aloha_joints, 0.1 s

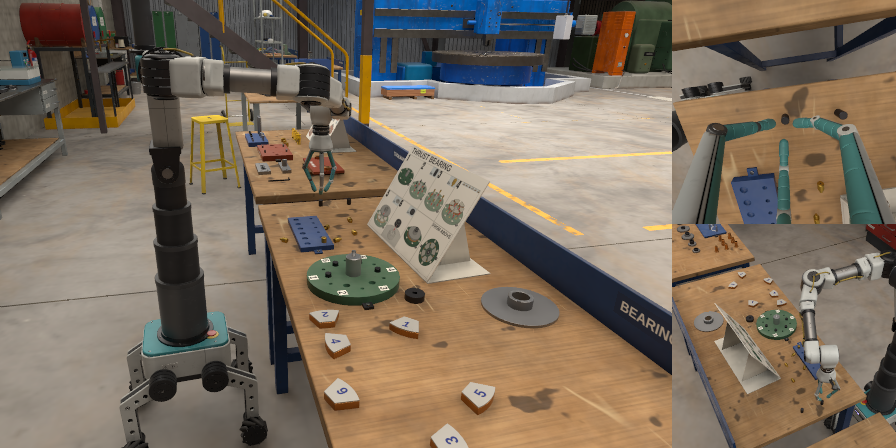R joints 89 16 -109 80 -88 71 -75, 518 41 885, -1 0 -100, 76 -65 -1, 30, tips 0 -21 199, 19 11 200, -19 11 200. Torso joints 421. Base. Camera 66 -1620 1434, 27 89 -37, 96 -29 1
[1.557, 0.271, -1.895, 1.394, -1.530, 1.247, -1.316, 0.17, 0.000, -0.021, 0.199, 0.019, 0.011, 0.200, -0.019, 0.011, 0.200, 0.421, 0.000, 0.000, 0.000]

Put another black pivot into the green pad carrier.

[1.549, 0.261, -1.895, 1.383, -1.538, 1.237, -1.320, 0.18, 0.000, -0.021, 0.199, 0.019, 0.011, 0.200, -0.019, 0.011, 0.200, 0.421, 0.000, 0.000, 0.000]
